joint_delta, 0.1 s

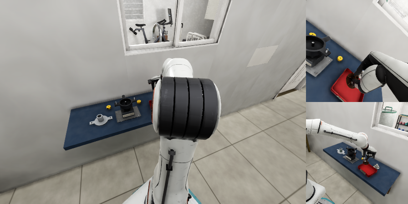R joints 45 1 109 15 44 -56, 511 -341 114, 1 -3 -100, 96 -29 1, 1, tips 22 52 176, 23 84 178, 9 65 88, -15 61 79, -32 60 72. Torso joints 336. Base. Camera 7 102 613, 60 -48 -64, -63 -78 0

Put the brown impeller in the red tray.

R528531518559456439499t502514496i501487496m500500499r500500500l501500500 B500500500
